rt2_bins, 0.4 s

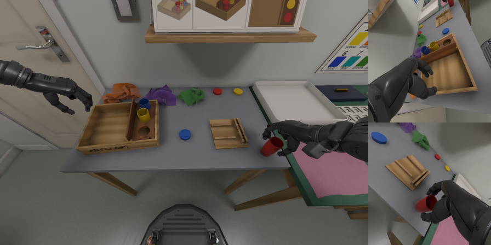R 378 -318 66, 0 0 -100, 96 26 0, 53, tips 15 12 125, 24 80 125, 6 81 125, -10 40 66, -22 39 59. L 478 373 142, 0 0 -100, -42 91 0, 35, tips 15 -22 124, 24 -71 125, 6 -72 125, -10 -40 66, -22 -39 59. Base. Head 0 42. Camera 160 0 470, 62 0 -79, 0 -100 0

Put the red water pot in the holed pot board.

0 128 128 128 128 128 128 150 128 133 128 128 123 128 128 123 128 128 128 128 128 128 128 128 128 128 128 128 128 162 128 128 128 128 128 128 128 128 128 128 128 128 128 128 128 128 128 128 128 128
